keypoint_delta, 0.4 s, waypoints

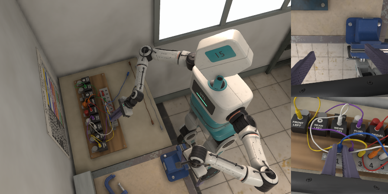R -256 1491 776, -68 69 -23, -31 1 95, 13. L 197 1296 369, 0 100 0, -45 0 89, 128. Base. Camera 1576, -2 85 53, 100 2 0

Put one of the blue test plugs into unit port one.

R500517501498503512506503488 L500500500 B500500500
